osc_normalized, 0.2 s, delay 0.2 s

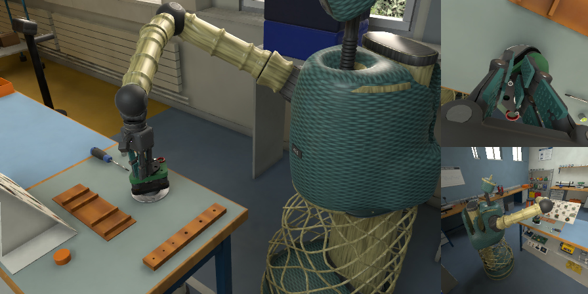R 690 -63 120, 0 0 -100, 55 -84 0, 14. Base. Camera 791 950 805, -28 -80 -53, -94 35 -3

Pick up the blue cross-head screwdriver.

[0.001, -0.009, 0.066, 0.000, 0.000, 0.000, 0.59, 0.000, 0.000, 0.000]
